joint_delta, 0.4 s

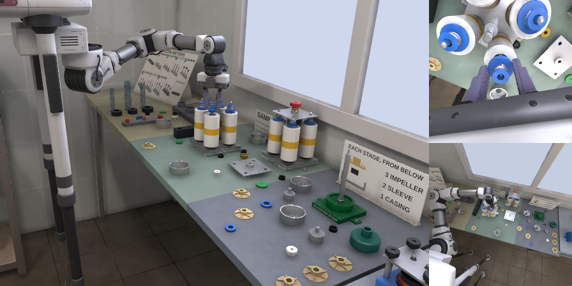R joints -36 104 82 111 74 92 59, 660 -168 189, 0 -1 -100, 70 -71 1, 38. Torso joints 664. Base. Camera -41 -1379 588, 47 80 -36, 87 -50 4

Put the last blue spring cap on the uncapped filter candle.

R499488518509518486497497
